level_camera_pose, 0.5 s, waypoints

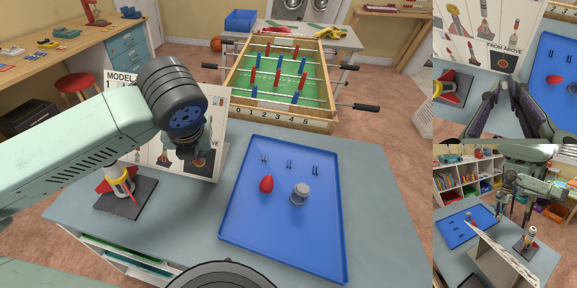R -50 352 327, 2 89 45, 100 0 -4, 17. Base. Head 3 45. Camera 550, 0 71 71, 100 0 0
R487588332502589545600500496017 B500500500 E500500

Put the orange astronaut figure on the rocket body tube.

R470581330477589539587500550014 E499500
